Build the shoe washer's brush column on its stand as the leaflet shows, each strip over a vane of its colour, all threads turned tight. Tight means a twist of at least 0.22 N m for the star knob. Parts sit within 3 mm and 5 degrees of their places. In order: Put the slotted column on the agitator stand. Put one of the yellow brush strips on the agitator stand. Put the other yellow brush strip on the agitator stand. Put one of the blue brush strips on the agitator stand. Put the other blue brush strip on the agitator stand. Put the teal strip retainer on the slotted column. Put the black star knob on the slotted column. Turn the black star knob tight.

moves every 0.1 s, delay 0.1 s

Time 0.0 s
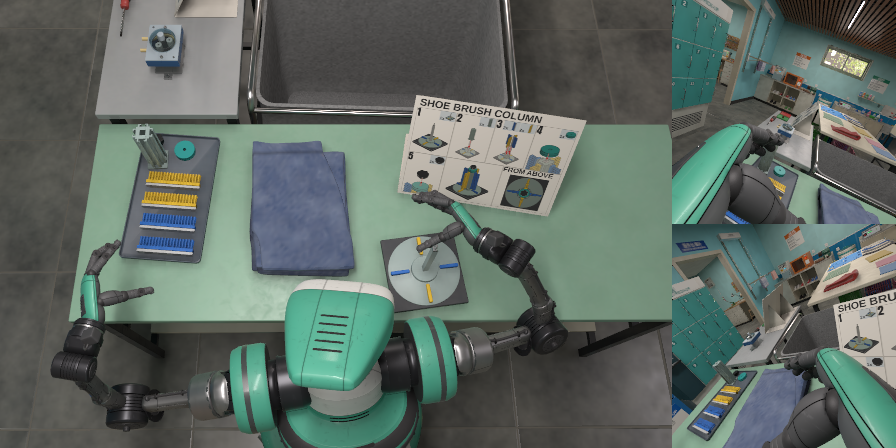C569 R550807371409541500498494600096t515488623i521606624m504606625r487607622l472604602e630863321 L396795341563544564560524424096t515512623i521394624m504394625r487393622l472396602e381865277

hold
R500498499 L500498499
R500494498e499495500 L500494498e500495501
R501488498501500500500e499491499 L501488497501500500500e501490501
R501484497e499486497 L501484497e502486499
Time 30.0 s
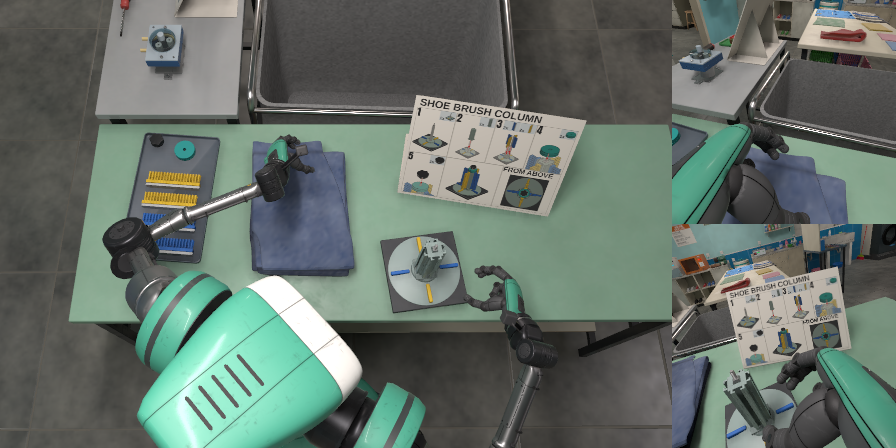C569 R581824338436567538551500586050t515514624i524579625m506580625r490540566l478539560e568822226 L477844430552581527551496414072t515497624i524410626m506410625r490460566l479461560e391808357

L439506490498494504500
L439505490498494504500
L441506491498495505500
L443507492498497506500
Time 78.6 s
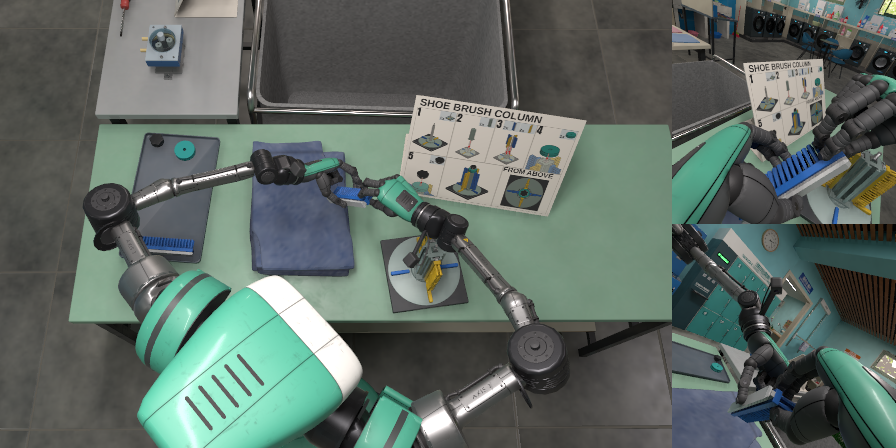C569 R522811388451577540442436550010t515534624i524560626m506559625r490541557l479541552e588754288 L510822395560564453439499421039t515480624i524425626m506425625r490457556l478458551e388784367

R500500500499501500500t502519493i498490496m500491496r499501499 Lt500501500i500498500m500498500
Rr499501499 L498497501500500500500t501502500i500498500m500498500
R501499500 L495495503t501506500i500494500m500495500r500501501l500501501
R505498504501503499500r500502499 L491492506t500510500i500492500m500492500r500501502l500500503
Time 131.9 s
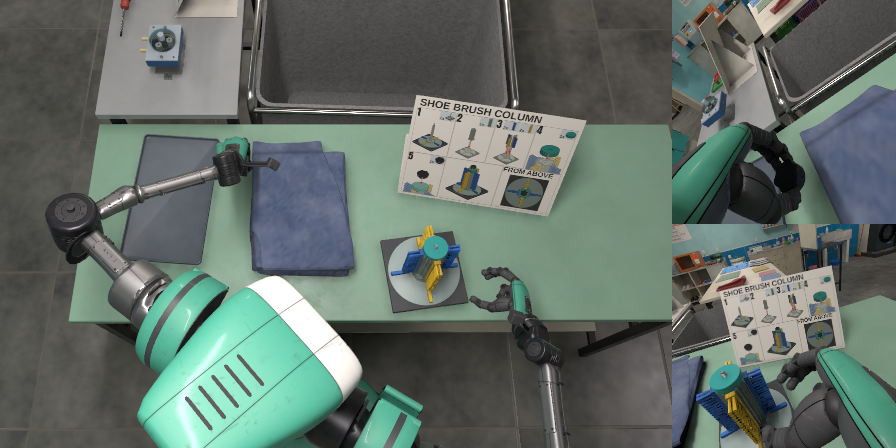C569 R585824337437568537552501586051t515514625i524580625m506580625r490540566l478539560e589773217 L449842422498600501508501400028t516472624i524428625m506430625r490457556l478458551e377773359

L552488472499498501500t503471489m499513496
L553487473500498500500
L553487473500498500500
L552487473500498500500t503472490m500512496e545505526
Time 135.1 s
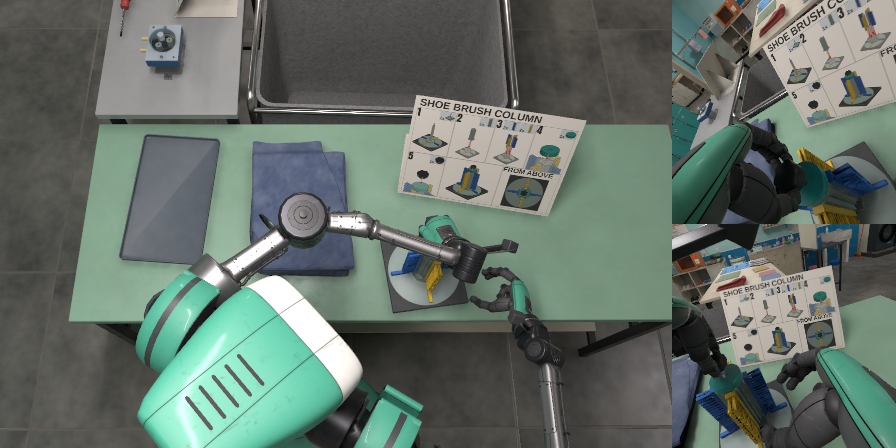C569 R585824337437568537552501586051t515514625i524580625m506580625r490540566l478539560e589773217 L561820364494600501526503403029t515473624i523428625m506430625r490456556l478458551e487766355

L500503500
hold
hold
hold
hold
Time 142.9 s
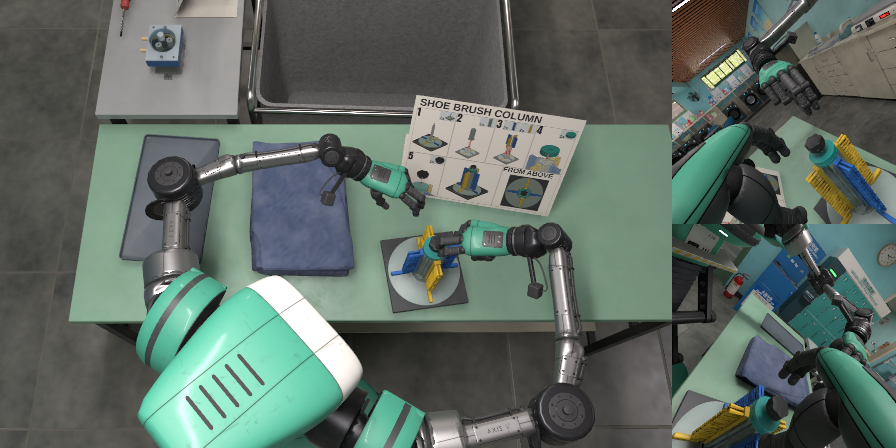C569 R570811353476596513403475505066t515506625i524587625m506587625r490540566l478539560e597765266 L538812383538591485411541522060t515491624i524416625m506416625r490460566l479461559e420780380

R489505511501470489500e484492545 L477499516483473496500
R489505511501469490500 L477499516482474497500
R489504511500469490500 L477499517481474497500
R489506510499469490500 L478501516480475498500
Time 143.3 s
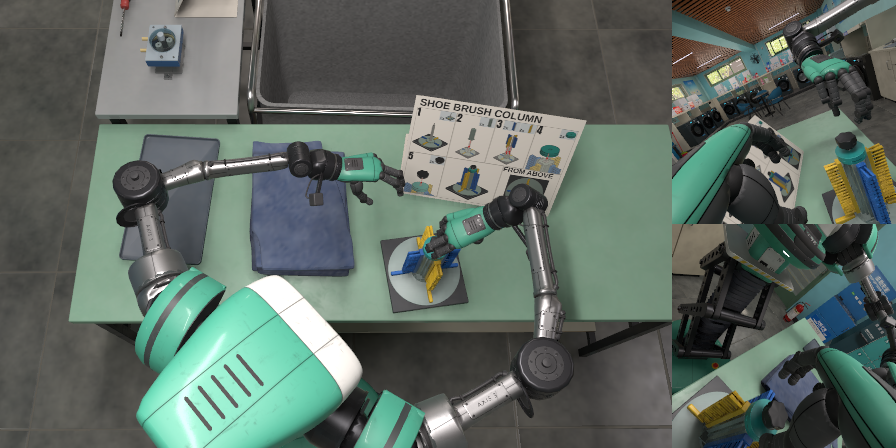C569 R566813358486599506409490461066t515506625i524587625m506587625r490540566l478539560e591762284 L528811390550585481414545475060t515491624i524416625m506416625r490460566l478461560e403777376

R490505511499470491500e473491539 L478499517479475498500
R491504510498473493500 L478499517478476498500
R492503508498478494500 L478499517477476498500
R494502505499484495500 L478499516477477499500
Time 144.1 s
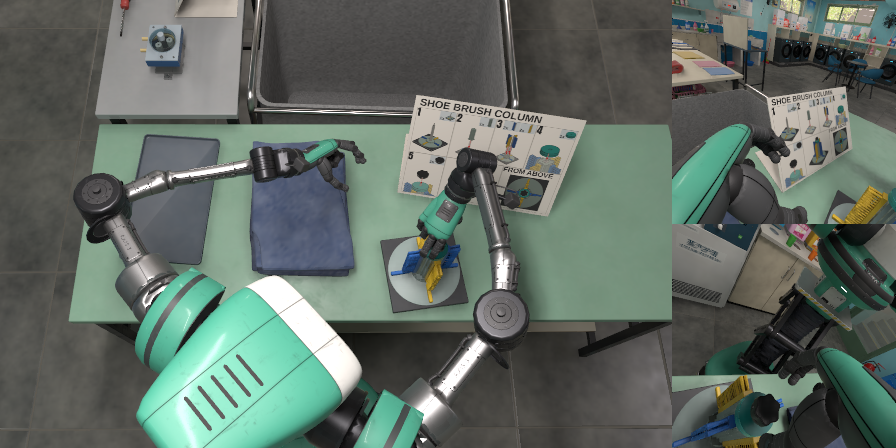C569 R562816363500600498442499419066t515506625i524587625m506587625r490540566l478539560e575760305 L510810404569567474457509410060t515491624i524416625m506416625r490460566l478461560e387774368

L493500505492493500500
L497499502
hold
hold
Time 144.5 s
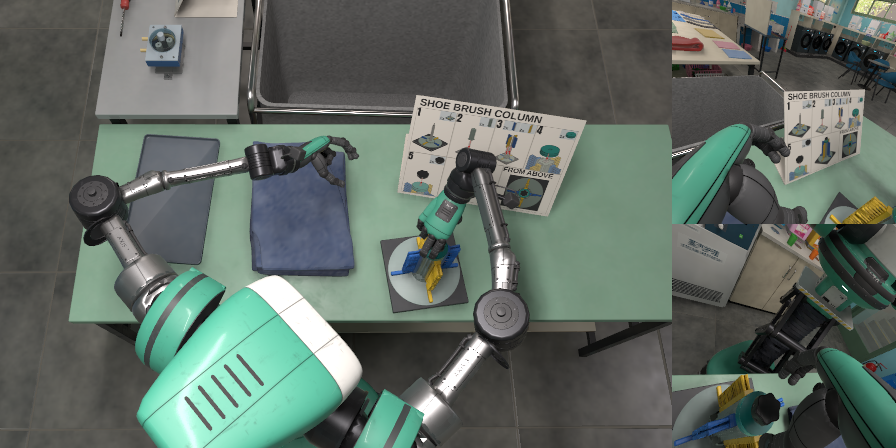C569 R562816363501600499442499418066t515506625i524587625m506587625r490540566l478539560e575760305 L508810406572564473465499406060t515491624i524416625m506416625r490460566l478461560e385773366

hold
R500504500t500501500i500499500m500499500 L500500500
R500509500501500500500t500507500i500493500m500493500
R501513501501500499500t500512500i500488500m500488500
R501514501i500488500m500488500
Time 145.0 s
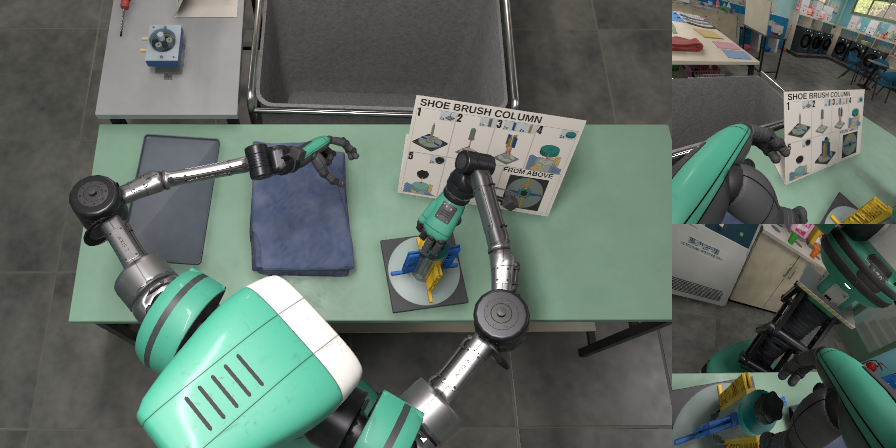C569 R562819363501600499442500418059t515509625i524583625m506584625r490540566l478539560e575761305 L508810406572564473465500406060t515491624i524416625m506416625r490460566l478461560e385773366

R500512500t500510500i500488500m500488500
R500508500t500510500i500488500m500488500
R500504500t500510500i500494500m500493500
R500501500501501500500t500509500i500499500m500495500e501496499
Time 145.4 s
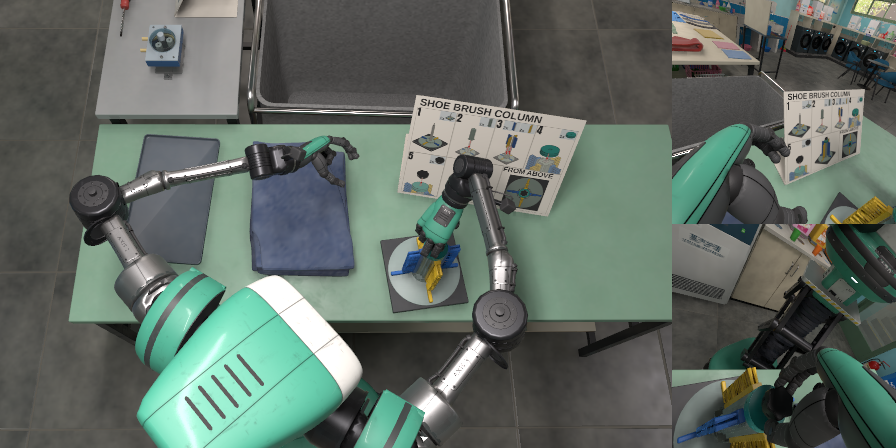C569 R562823364501600499442500418031t515522625i524569626m506568626r490540566l478539560e575763306 L508810406572564473465500406060t515491624i524416625m506416625r490460566l478461560e385773366

Rt500505499i499495499m500497499
R500500500500501500500t501518495i498488497m500491496r500501498l501500498
Rt503529489i497482494m499485493r500500497
R500501500500501500500t503532488i497481494m499484493l501501497
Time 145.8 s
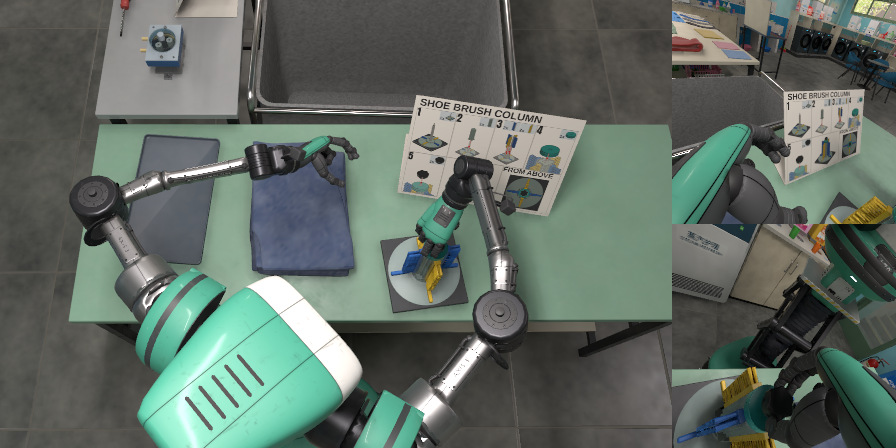C569 R562823364501600500441501419029t515524625i524568626m506567625r490540564l479539558e576762305 L508810406572564473465500406060t515491624i524416625m506416625r490460566l478461560e385774366

R500500500500505500500t504534487i498480494m499482493r500500497
R500500500500509500500r500500497l501500497
R500500500500517500500m500483494l500500498
R500500500501526500500r500500497l500500498
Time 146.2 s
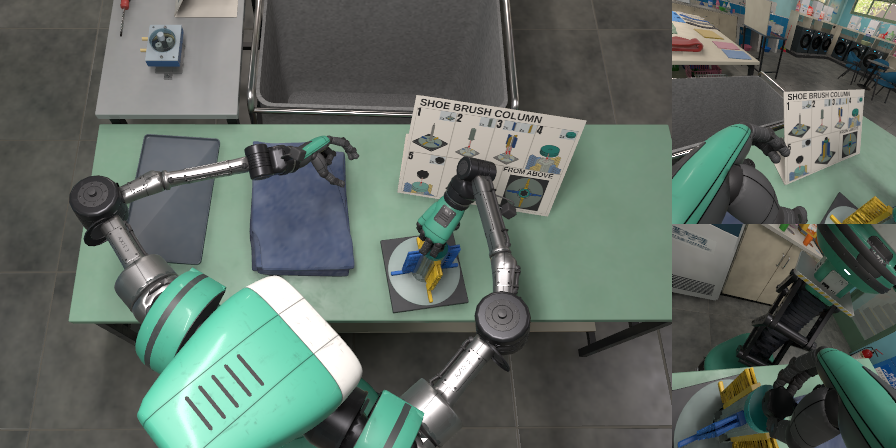C569 R562823364502600500433501425028t514524624i525568625m506566625r490540561l479540556e576763304 L508810406572564473465500406060t515491624i524416625m506416625r490460566l478461560e385774366

R500500500501539500500t504532488i496482494m500485494l500500498e522497475
R501500500501550501500t504529490i496483495m499486495r500501497l500501498
R501500499501555501500t504527491i496484495m499487495l500501498
R501500499501555501500t504526492i497485496m500488496r500501498l500501498e527494450
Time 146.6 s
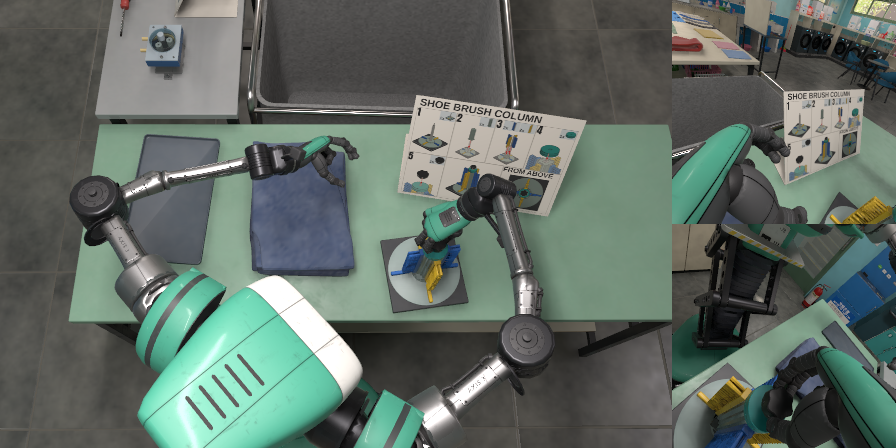C569 R562823364502600500402502478028t514524624i525567626m506566625r490540558l479540553e585762294 L508810406572564473465500406060t515491624i524416625m506416625r490460566l478461560e385774366

R500500499501555501500t505525492i497486496m500489496
R501501498501555501500t505525493r499501499l500501499e516486454 Le500500500
R501501498501551501500t505524493l500501499
R501500498501547500500t505526492i498485496r499501499
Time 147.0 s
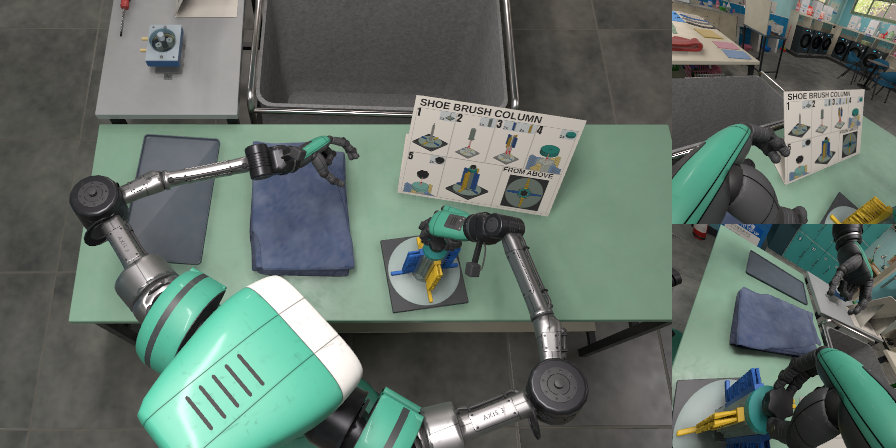C569 R562824364502600500417501556028t514524624i524567626m506566625r490541557l478541551e594758274 L508810406572564473465500406060t515491624i524416625m506416625r490460566l478461560e385774366

R500500498500542500500t505527491m500488495r500502499e499474480
R500501498500536500500t505529491i498483495m500487495
R499501498500533500500
R499501497500532500500e494481499
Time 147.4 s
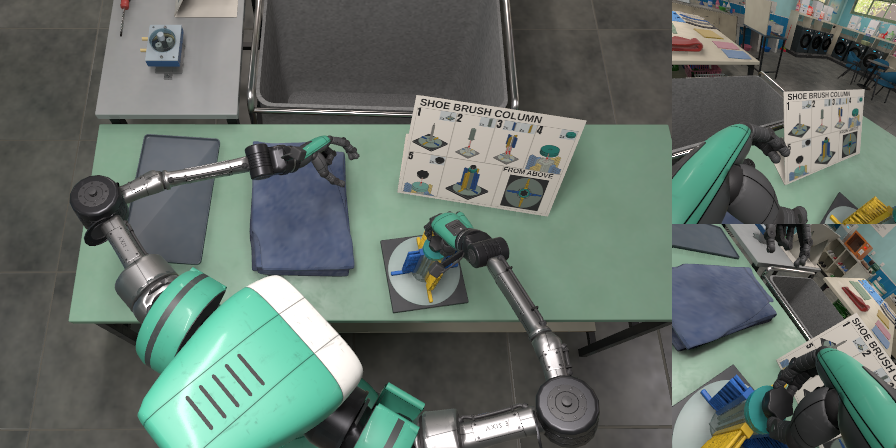C569 R563824364501600500468500595028t514524624i525567626m505566625r490543556l478542551e593745266 L508810406572564473465500406060t515491624i524416625m506416625r490460566l478461560e385774366

R498502497499532500500e499497500
R497502497499533499500e503509502
R497503498500535499500t508527492e504518508
R496503498500542499500e502520518
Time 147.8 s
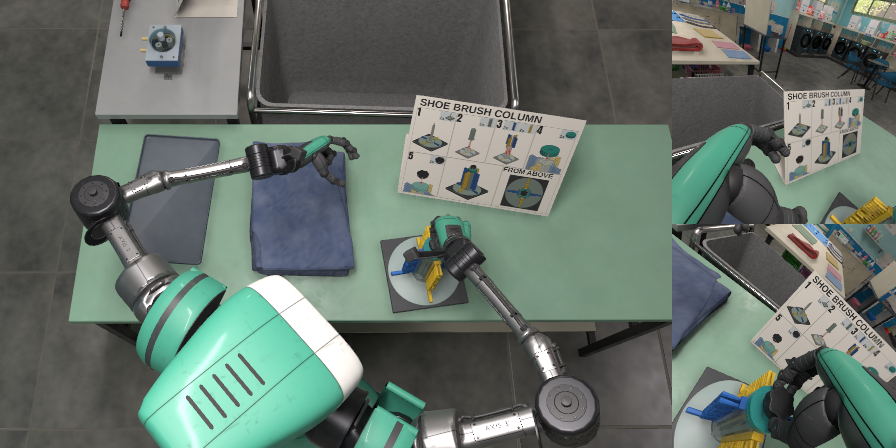C569 R563824364501600500517500599028t512524624i525567626m505567625r490543556l478542551e594748266 L508810406572564473465500406060t515491624i524416625m506416625r490460566l478461560e385774367

R496504498499550500500
R495505498499554500500
R495505498499556499500e480499550
R495505499499556499500t508525492i496483495e475501552
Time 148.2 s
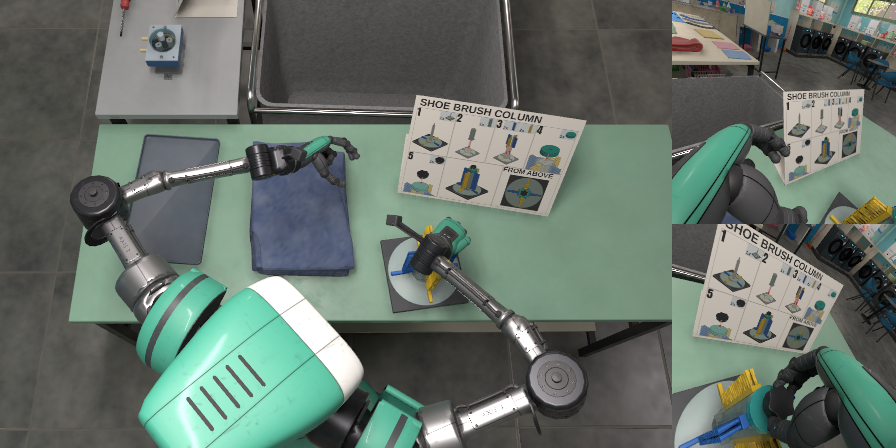C569 R563823363501600501575499566028t514525624i525568626m505567625r490543556l478542551e592750276 L508810406572564473465500406060t515491624i524416625m506416625r490460566l478461560e385774366

R495505499498556500500e471498549
R496505500498555500500e472503543
R496504500499555500500t506528491i497480494m500485495e474511538
R497504501499556500500t504530489i497479493m500485494e472505533
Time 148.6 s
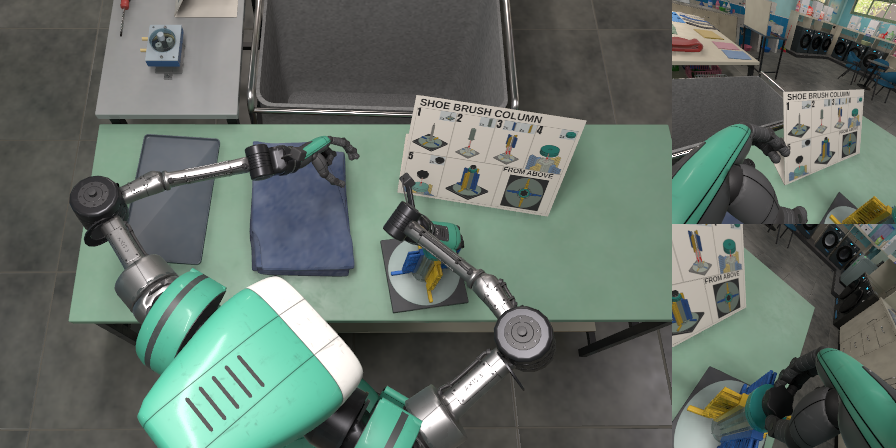C569 R562823363502600501598499480028t517525624i524569626m505566625r490543556l478542551e579751299 L508810405572564473465500406060t515491624i524416625m506416625r490460566l478461560e385774366

R498504501499555501500e469495529 Le500498500
R498503502499551501500e473494522
R499502502499545501500t502531489e479500518
R500502502500529501500
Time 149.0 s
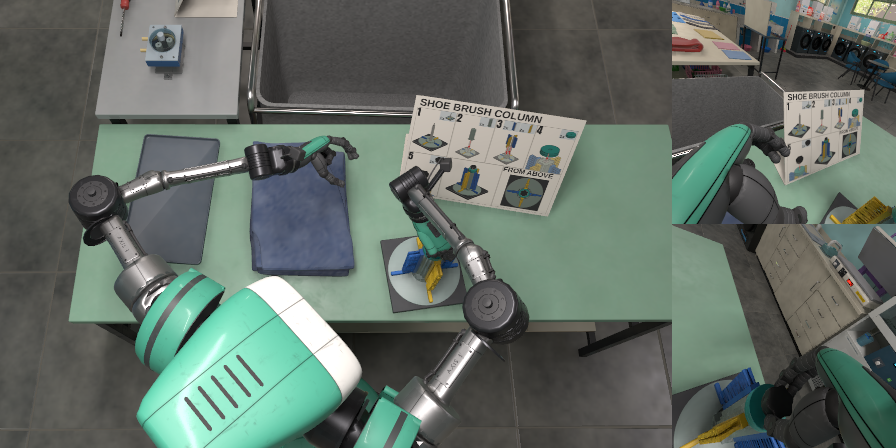C569 R562823363502600500558499418028t518524624i523569626m505566625r490543556l478542551e569749308 L508810406572564473465500406060t515491624i524416625m506416625r490460566l478461560e385773367

R500502502500512500500e494500504
hold
Rt502530490
Rt501525492i498483495m501489496
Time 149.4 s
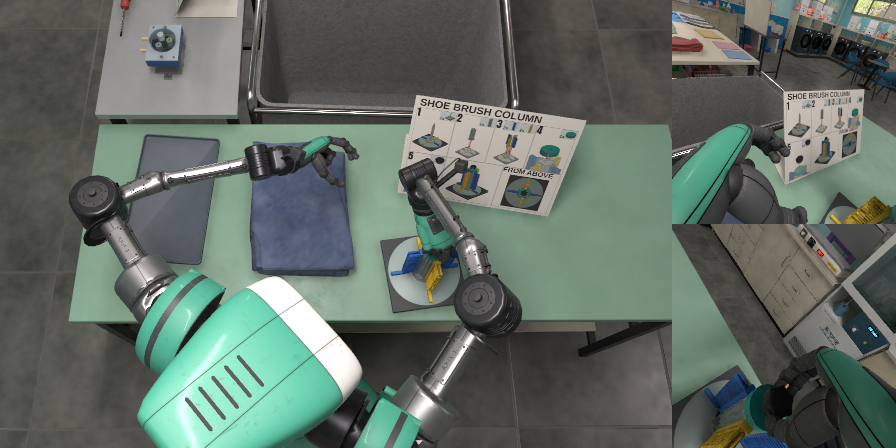C569 R562823363502600500548499412028t517524624i523569626m505566625r490543556l478542551e567749309 L508810406572564473465500406060t515491624i524416625m506416625r490460566l478461560e385773367

R500501501500498501500t500511498i499493499m500495499
R499499500500497501500t500499500i500501500m499500500
R499499500500495500500t500499500i500501500m500501500
R499499501499491500500t500499500i500502500m500502500
R500499500499484500500t500498500i500502500m500502500
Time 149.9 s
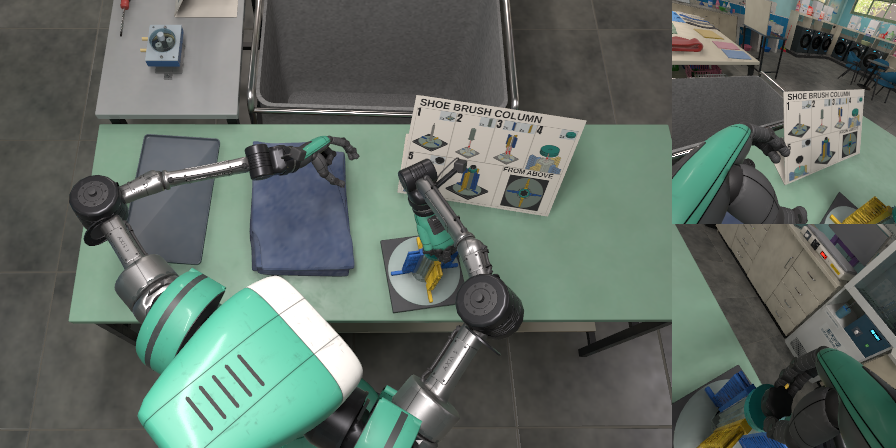C569 R562823363502600500553499415032t518522625i523571626m505567625r490543556l478542551e568748309 L508810406572564473465500406060t515491624i524416625m506416625r490460566l478461560e385773367

R500500500500476500500t500496500i500503500m500504500
R500500500500464500500t499495500i500506499m501508500r500499502l500499501
R500500500500452500500t498496500i500504499m501506500r500498506l501498505e510481483
R500501499500446500500t498498500i500502500m501504500r500498504l500498504
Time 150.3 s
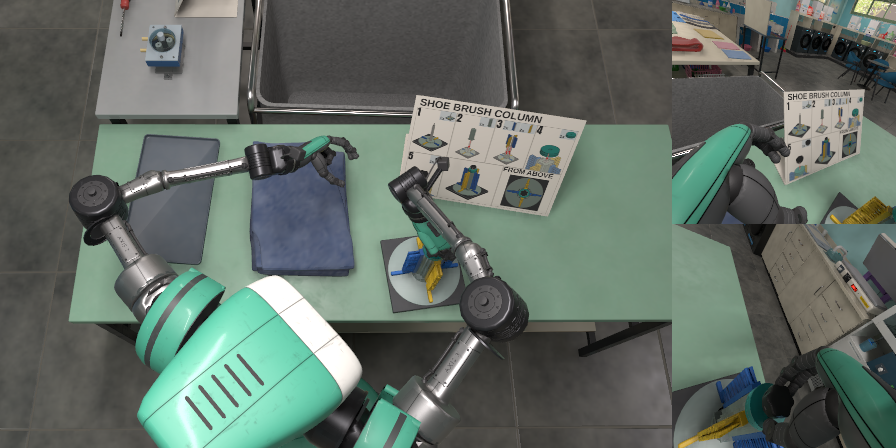C569 R562823364501600500584499446041t517518625i523576626m505574625r490543557l478541551e571743304 L508810406572564473465500406060t515491624i524416625m506416625r490460566l478461560e385773367

R499502498500445499500i500499500m501501500r500498507l501498506
R499502498500445500500t499500500e521487468
R499502499500445500500r500499505l501500504
R500501500500445500500r500500502l500500502e533508457
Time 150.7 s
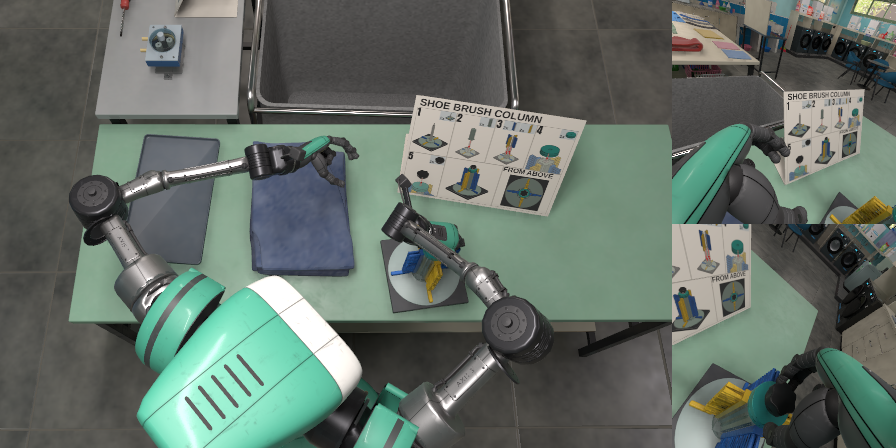C569 R561824363501600500597499525044t515517625i523576626m506576625r490540564l479539558e579738291 L508810406572564473465500406060t515491624i524416625m506416625r490460566l478461560e385773367

R500500500500445500500e538524452
R501499500501445501500
R503498500501445501500e526525451
R504497500501451500500
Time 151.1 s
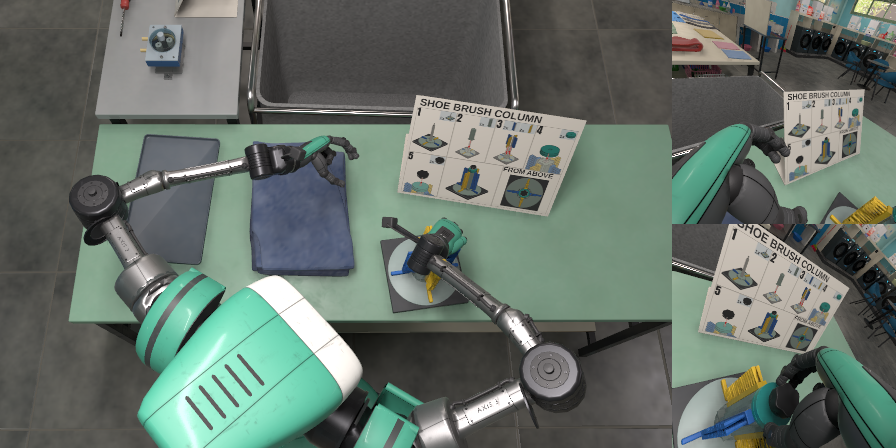C569 R561825363502600499556500583044t515517625i523576626m506576626r490540566l478539559e590745276 L508810406572564473465500406060t515491624i524416625m506416625r490460566l478461560e385773367

R504498500501459500500
R503499501500463501500
R503499502500464501500
R503499502500465501500
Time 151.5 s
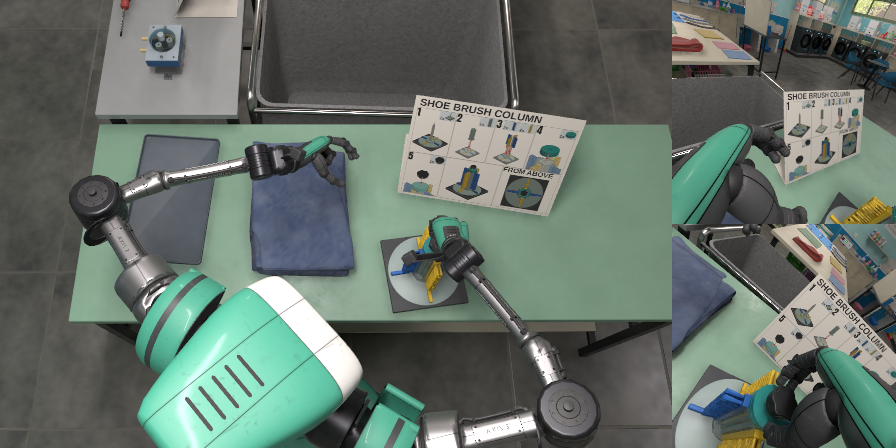C569 R562824363502600499493501600044t515517625i523576626m506576626r490540566l478539559e595750264 L508810406572564473465500406060t515491624i524416625m506416625r490460566l478461560e385773366

R502500501500465501500
R501500500500462501500
R500500500500459500500
R499500501500455500500
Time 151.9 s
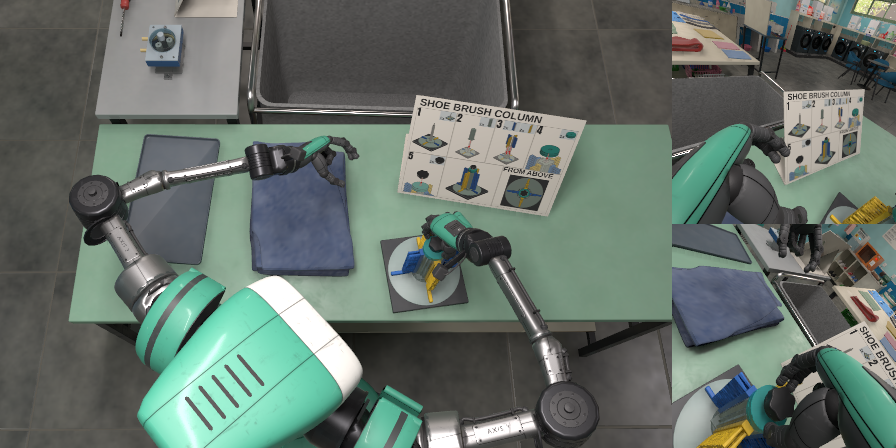C569 R562824363502600500443501582044t515517625i523576626m506576626r490540566l478539559e596757265 L508810406572564473465500406060t515491624i524416625m506416625r490460566l478461560e385773367

R499500501499450500500e491512537
R499500501499446500500
R499499502500445500500
R499500501499444500500e474504550
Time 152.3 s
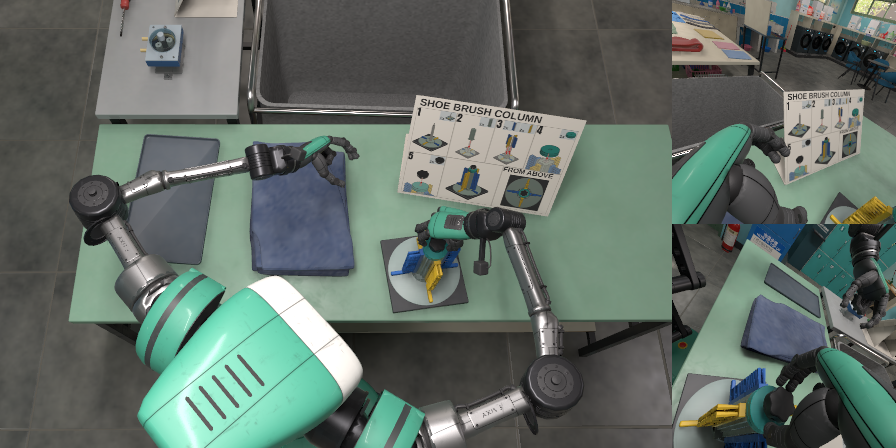C569 R562824363501600500401501513044t515517625i523576626m506576626r490540566l478539559e591765284 L508810406572564473465500406060t515491624i524416625m506416625r490460566l478461560e385773367

R500500500499444499500
R500499500499446498500
R500500500499451498500
R500500500499460498500e477497525
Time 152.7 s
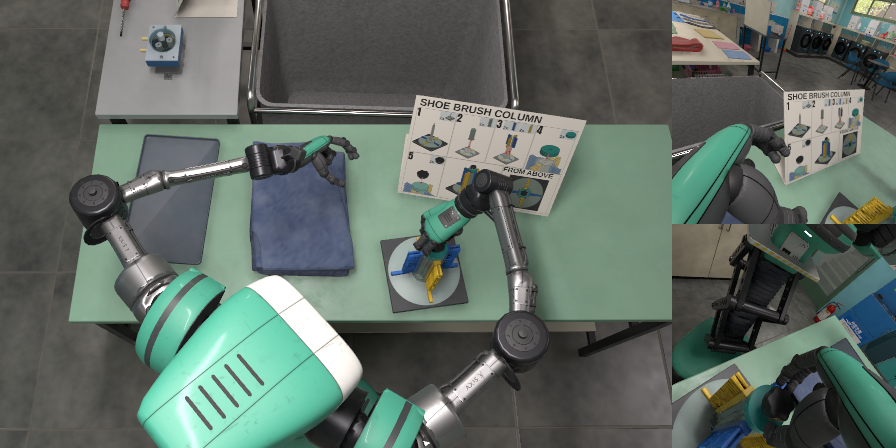C569 R562824364500600501416501445044t515517625i523576626m506576626r490540566l478539559e582766299 L508810406572564473465500406060t515491624i524416625m506416625r490460566l478461560e385773367

R500500500499478499500
hold
R501500499500499499500
R501500499
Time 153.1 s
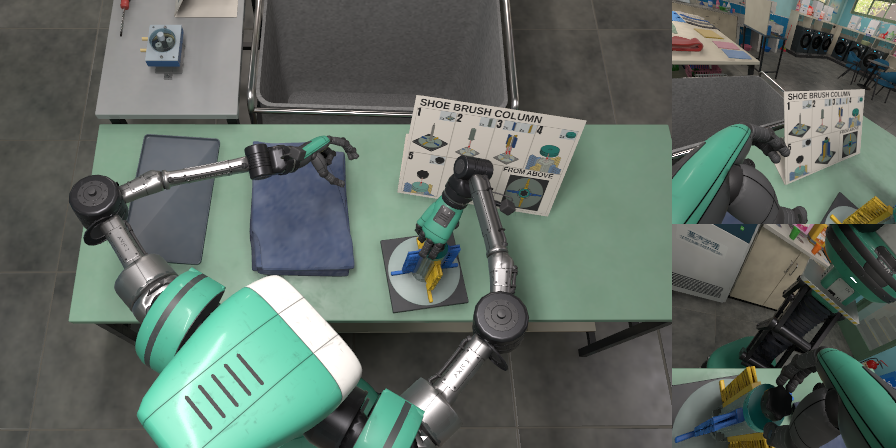C569 R561823364500600500442500419044t515517625i523576626m506576626r490540566l478539559e576765305 L508810406572564473465500406060t515491624i524416625m506416625r490460566l478461560e385773367

hold
Rt500505500i500496500m500496500
R501500500500501499500t500510500i500490500m500490500
R501501500500503500500t500503500i500499500m500498500
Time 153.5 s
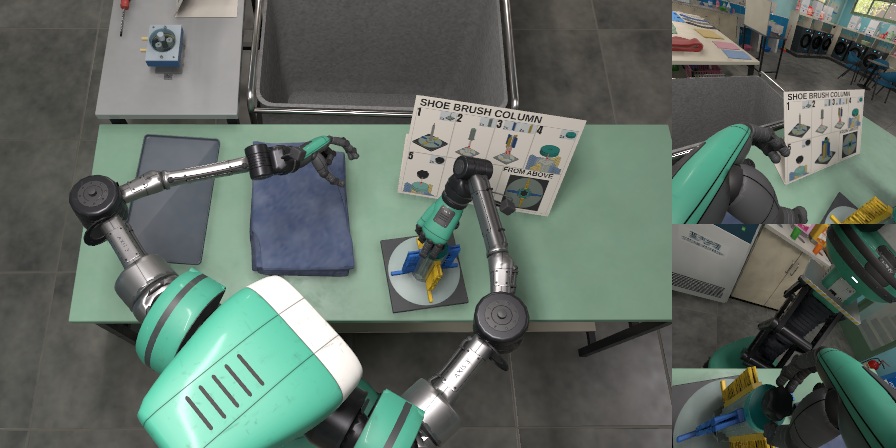C569 R562823364501600500442501419040t515519625i523574626m506574626r490540566l478539559e576765305 L508810406572564473465500406060t515491624i524416625m506416625r490460566l478461560e385773367

R501500499500506500500t501512498i500494499m500494498r500500499l501500499
R501500499500511500500t502523493i499489497m500491496r500500497l501500497
R500500500500519500500t504534487i498483495m499485494
R500499500500529500500t504532488r500500497e515500483
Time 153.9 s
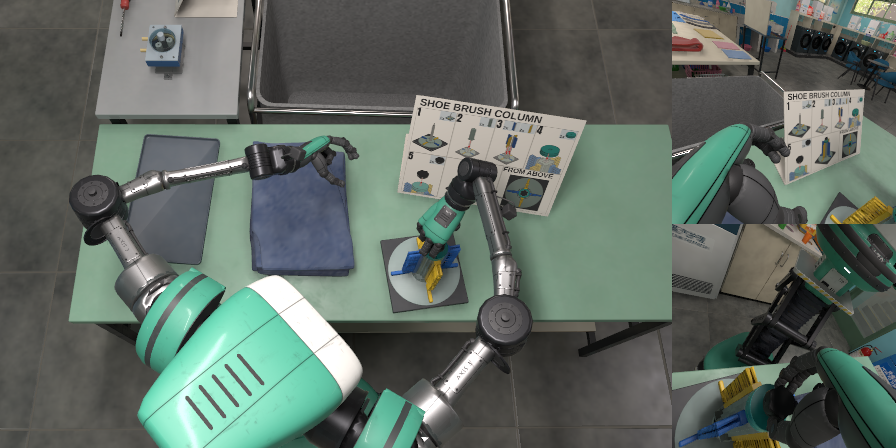C569 R562824364502600500429501430029t514525624i524570625m506569624r490540563l479539557e579766303 L508810406572564473465500406060t515491624i524416625m506416625r490460566l478461560e385773367

R500499499501541500500t505532488i498483495m499485494r500500497l501501497
R499499499501551501500t505530489m500486495e529497461
R499499499501555501500t505532488i498482495m500485495r500500497
R499499499501556501500r500501497l500500498e526495451
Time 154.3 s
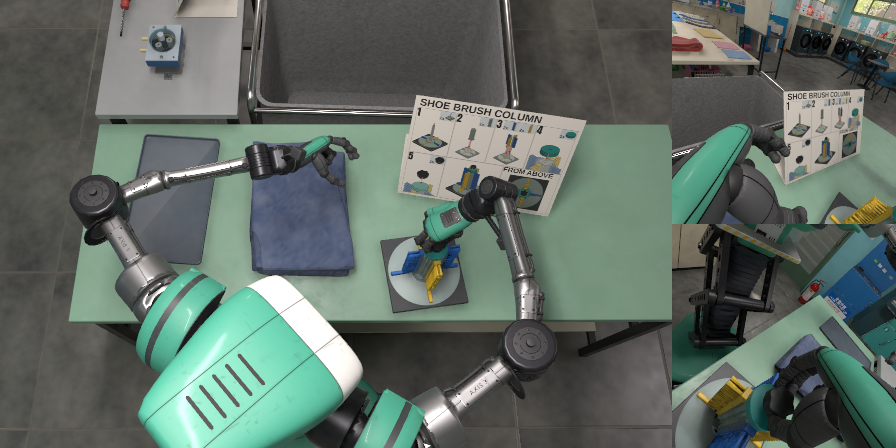C569 R562824364502600500400502492028t514525624i524569625m506568624r490540560l479540554e589765288 L508810406572564473465500406060t515491624i524416625m506416625r490460566l478461560e385773367

R499499499501556501500l500500498
R499499498501554501500r500501498e516490453
R499499498502550501500
R500500499501546501500r499501498l500501499e504478472 Le500500500
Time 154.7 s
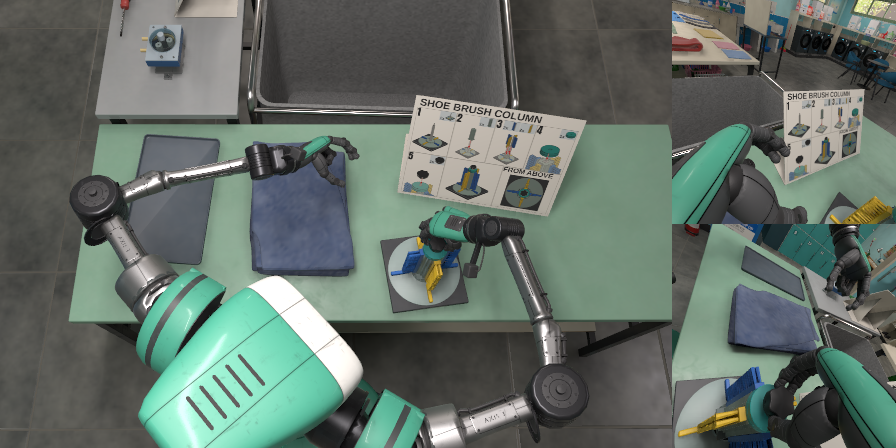C569 R563824363502600499419502559028t513525624i524569625m506568625r490541558l479540552e595762273 L508810406572564473465500406060t515491624i524416625m506416625r490460566l478461560e385773367

R499500499501541500500
R499500499501537500500
R499500499500535500500
R498500499500535500500t507533487r500502499l500501499e499494498
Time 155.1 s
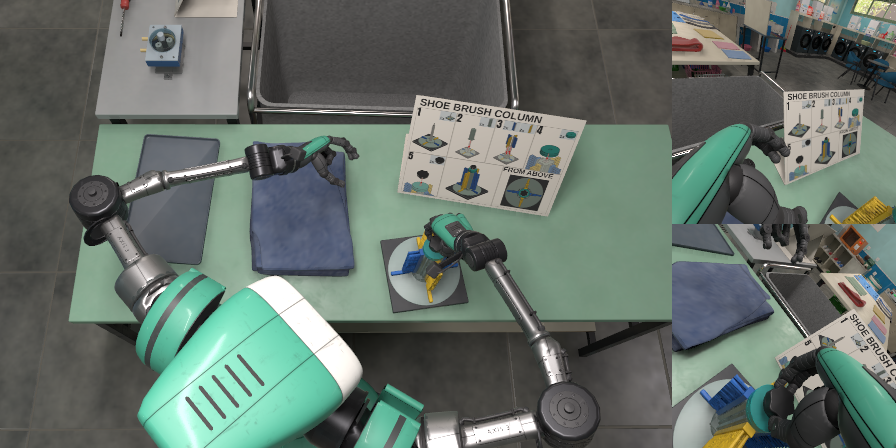C569 R563824363501600499472501596028t513526624i524569625m506568625r490542556l479541551e595751264 L508810406572564473465500406060t515491624i524416625m506416625r490460566l478461560e385773367

R498501499500536500500e502511502
R497501499500538500500e502512507
R497502499500543499500
R496503499500550499500
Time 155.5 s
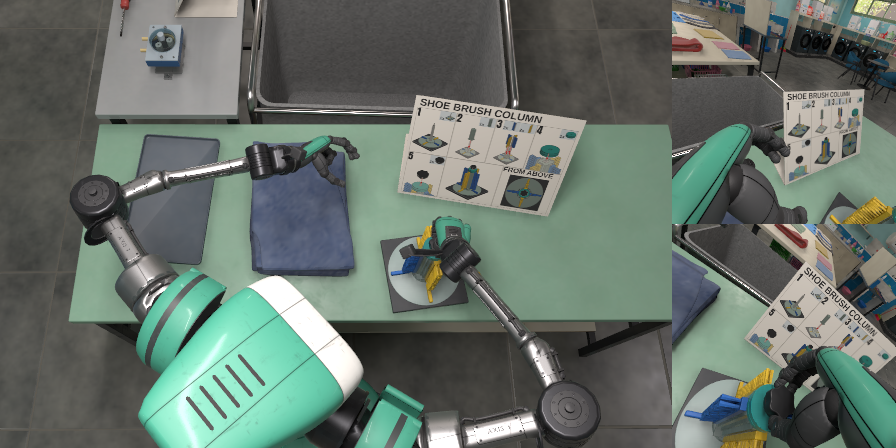C569 R563824363500600500521500598028t513526624i524570625m506569625r490543556l478542551e596754265 L508810406572564473465500406060t515491624i524416625m506416625r490460566l478461560e385773367

R495503500500554499500t508532488e486495544
R496503500499555499500e480496551
R497503500499556500500e477498550
R497502500499556500500
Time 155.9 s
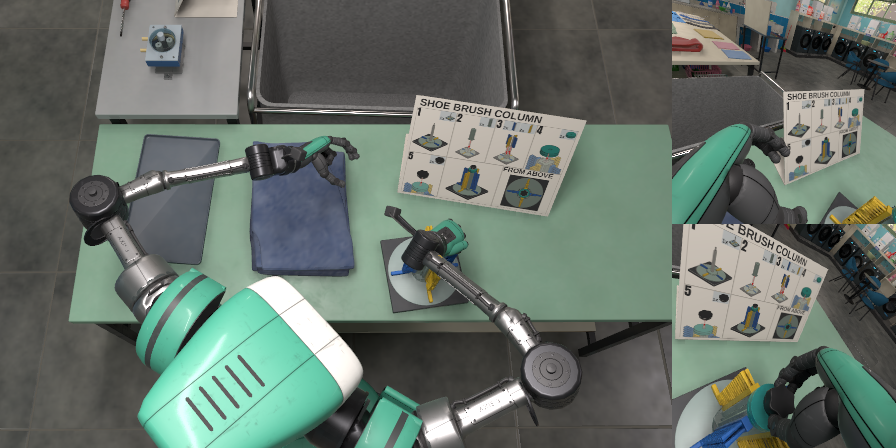C569 R562824363501600501585499553028t514527624i524570625m506569625r490543556l478542551e591752280 L508810406572564473465500406060t515491624i524416625m506416625r490460566l478461560e385773367

R498501501499556499500
R498500501499556500500e473505538
R499499501499555500500e468489534
R499499500499555500500e465482531
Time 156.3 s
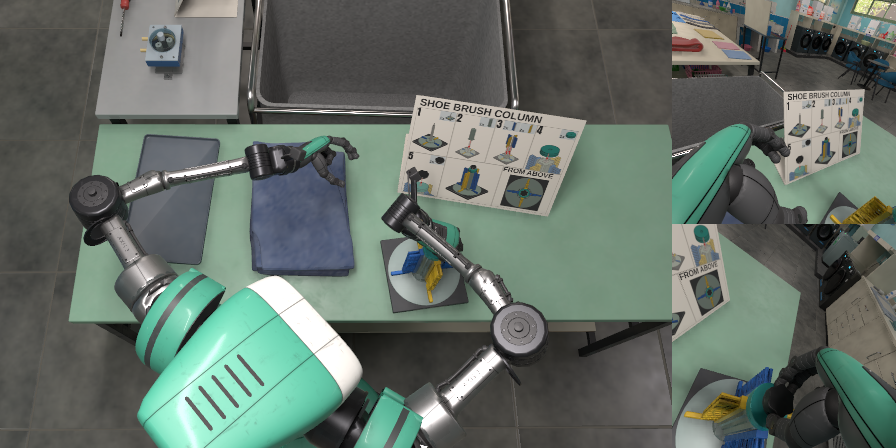C569 R562824363501600501596500474028t517526624i524570625m506568625r490543556l478542551e581754298 L508810406572564473465500406060t515491624i524416625m506416625r490460566l478461560e385773366

R499499500499553500500t503531488i497481494e469486524
R500499501499547500500e477496518
R500498500500532500500e486498511
R500498500500514500500
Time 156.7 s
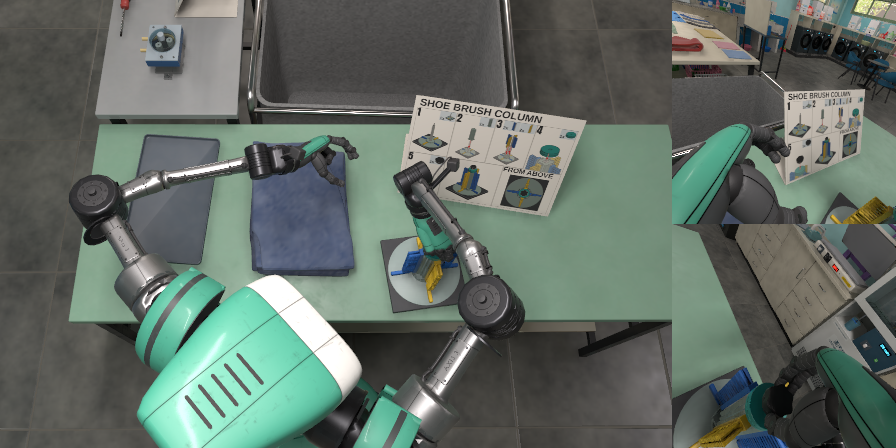C569 R561824363501600500552499414028t518526624i524570625m506567625r490543556l478542551e568749309 L508810406572564473465500406060t515491624i524416625m506416625r490460566l478461560e385773367

hold
R500498499500500500500t501532488
Rt501530489m500487495
Rt500515496i499491498m500494498
R500498499500499500500t501500500i500501500m500499500
R500499499500496500500t500499500m500501500
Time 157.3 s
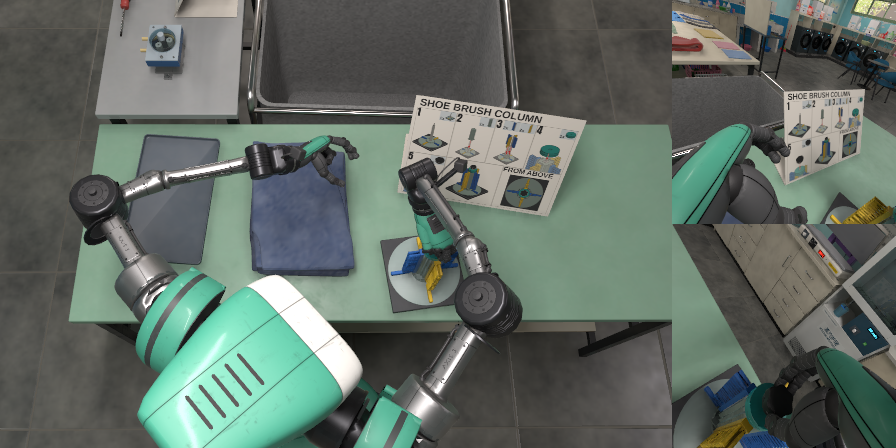C569 R562823363501600500549499413028t517526624i524570625m506568625r490543556l478542551e567749309 L508810406572564473465500406060t515491624i524416625m506416625r490460566l478461560e385773367

R500499499500492500500t500499500i500502500m500502500
R500499500500486500500t500499500i500502500m500502500
R500500500500478499500t500498500i500503500m500503500
R500500499500466500500t499493500i500505500m500507500r500499502l500499501e506487490
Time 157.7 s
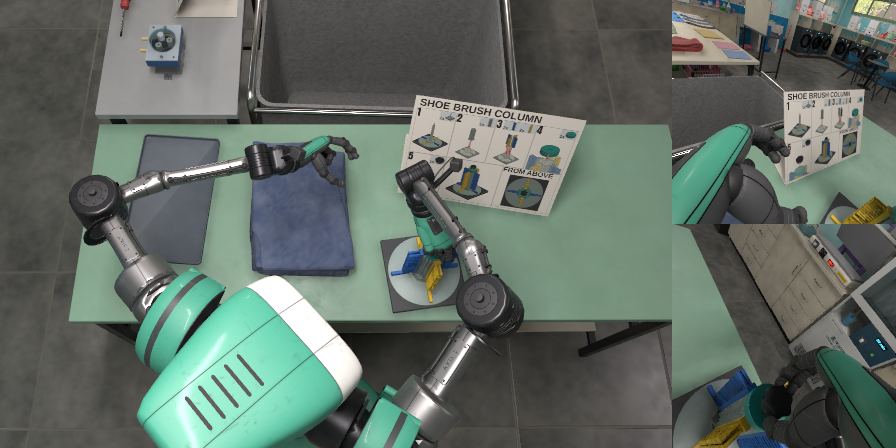C569 R562823363501600500563499422034t518523625i524573626m506570625r490543556l478542551e568747308 L508810406572564473465500406060t515491624i524416625m506416625r490460566l478461560e385773367

R500500499500454500500t498494500i500503500m500507500r500498506l501498505
R500500499500447500500t498497500i500501500m500504500r500498504l500498504e513481479
R499501499500445500500r500499507l501499506
R499502499500445500500r500499505e519485470
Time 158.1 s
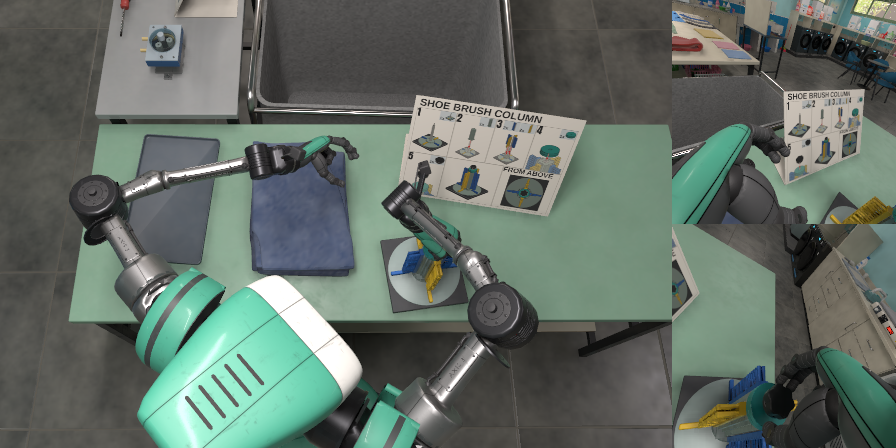C569 R562823363501600500598499480044t516517625i524576626m506577625r490541560l478540555e574740299 L508810406572564473465500406060t515491624i524416625m506416625r490460566l478461560e385773367

R499502499500445500500t499500500r500499505l501500504e526496465
R499501499500445500500r500500502l500500502
R500501500500445500500r500500501e536518453
R501500500501445500500e535528450
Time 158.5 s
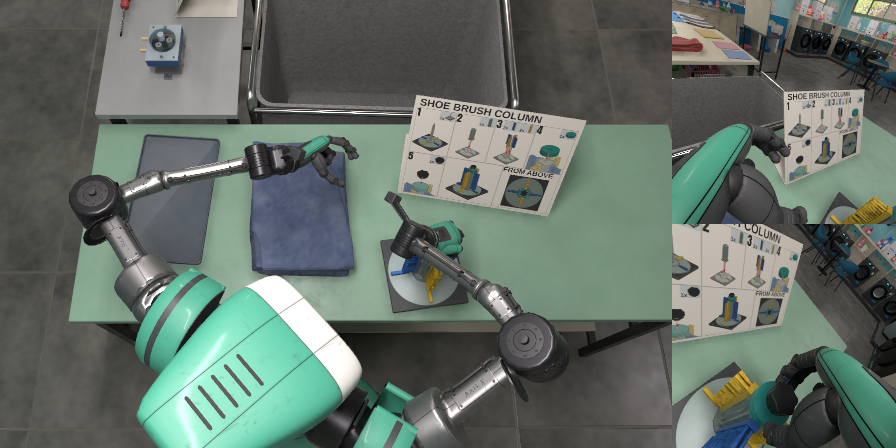C569 R561824363501600499587499550044t515518625i524576626m506576625r490540566l479539559e582739287 L508810406572564473465500406060t515491624i524416625m506416625r490460566l478461560e385773367

R502499500501445501500m501499500e529528450
R503498500501450501500
R504498500501457501500
R504498501500462501500
